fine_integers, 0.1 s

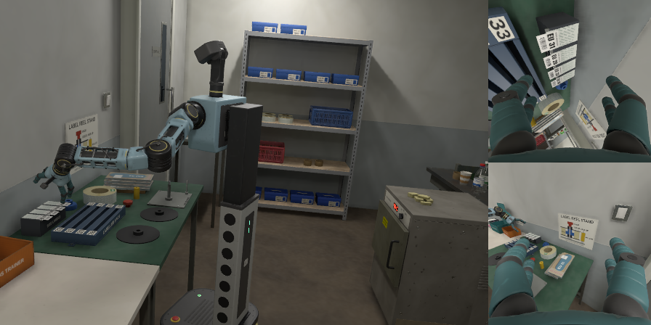R 347 -321 1254, 63 77 -11, 78 -62 4, 112, tips 19 -66 131, 19 66 131, -19 66 131, -19 -66 131. L 413 586 1009, 64 -29 -72, 77 28 57, 105, tips 19 60 131, 19 -61 131, -19 -61 131, -19 61 131. Base. Camera -783 1649 1533, 36 -90 -25, -92 -39 8
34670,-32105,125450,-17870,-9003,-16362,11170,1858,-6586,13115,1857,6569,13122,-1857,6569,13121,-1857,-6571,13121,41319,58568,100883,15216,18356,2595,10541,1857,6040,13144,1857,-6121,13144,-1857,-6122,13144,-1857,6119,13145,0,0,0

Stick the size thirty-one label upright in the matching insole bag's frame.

38416,-30873,121665,-19949,-9224,-15020,11170,1859,-6583,13117,1857,6567,13123,-1857,6567,13123,-1857,-6567,13123,41296,58588,98608,15218,18357,2589,8626,1857,4940,13144,1857,-5021,13144,-1857,-5022,13144,-1857,5019,13145,-27,0,0
